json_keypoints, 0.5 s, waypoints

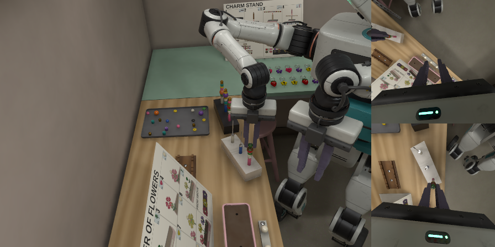R 396 -209 151, 0 0 -100, -49 87 0, 15. L 520 20 298, 0 0 -100, 0 100 0, 30. Base. Camera 1020 138 864, -53 -54 -66, -66 75 -9
{"right": {"points": [395.9, -208.9, 271.2, 404.5, -223.8, 151.2, 387.2, -193.4, 151.3]}, "left": {"points": [519.7, 19.8, 418.1, 519.7, 45.3, 298.2, 519.8, -5.0, 298.0]}, "base": [0.0, 0.0, 0.000]}

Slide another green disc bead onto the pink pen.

{"right": {"points": [395.7, -208.9, 259.9, 406.8, -228.2, 139.9, 384.6, -189.1, 140.0]}, "left": {"points": [519.6, 20.0, 418.2, 519.6, 45.5, 298.3, 519.6, -4.8, 298.2]}, "base": [0.3, 0.0, 0.000]}
